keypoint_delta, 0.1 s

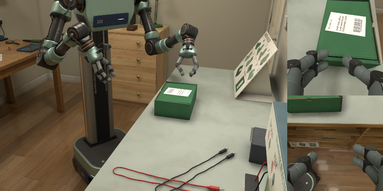R -150 450 1215, 55 82 -14, -25 0 -97, 60, tips 0 -39 145, 12 38 146, -12 38 146. L 214 477 1347, -10 72 -69, -97 8 22, 23, tips 0 21 146, 12 -19 147, -12 -19 147. Base. Camera 601, 0 41 91, 100 0 0

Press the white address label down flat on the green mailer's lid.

R500500500498500496501500505t500501500i500499500m500501500 L516489552502505502512508507t500500500i500501500m500500500 B500500500
